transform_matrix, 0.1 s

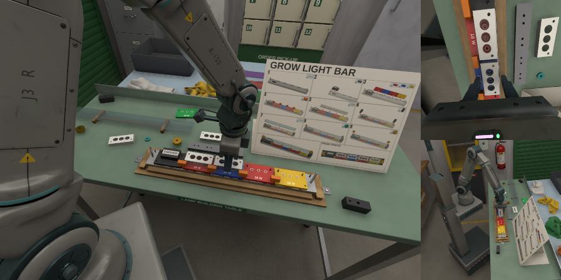R 163 -390 58, 0 0 -100, 77 -64 0, 46. Base. Camera -132 -162 509, 62 -35 -71, -48 -88 1
matrix: 0.640 0.768 -0.003 0.163 0.768 -0.640 -0.004 -0.390 -0.005 0.000 -1.000 0.058; gripper: 0.046
base: 0.000 0.000 0.000

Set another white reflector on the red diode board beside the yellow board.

matrix: 0.640 0.768 -0.003 0.171 0.768 -0.640 -0.005 -0.391 -0.006 0.000 -1.000 0.074
